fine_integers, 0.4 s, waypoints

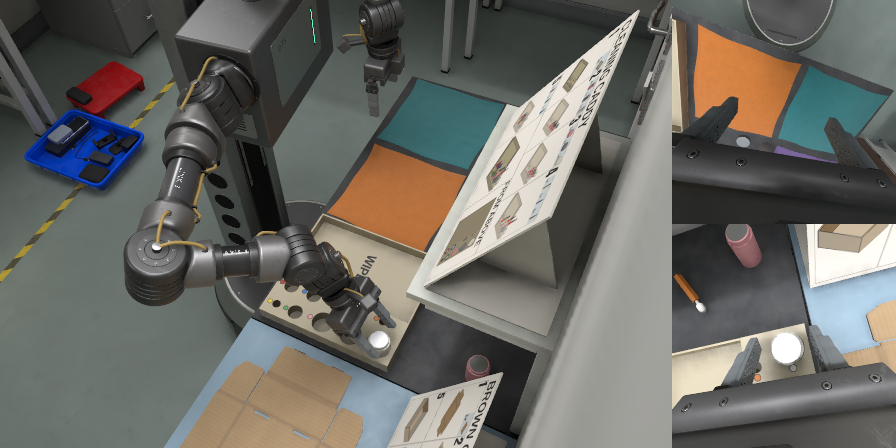R 495 -471 77, 57 -6 -82, -11 -99 -1, 62. L 314 40 214, 0 0 -100, 0 100 0, 110. Base. Camera 735 -1026 1253, -29 53 -80, 92 39 -8
49542,-47064,7702,29654,-1597,9390,6164,31443,3999,21449,23,-31416,-10,11000,0,0,0

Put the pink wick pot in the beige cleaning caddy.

56022,-45034,8604,29042,-2106,10455,6164,31454,4001,21446,30,-31420,-6,11000,-1,0,0
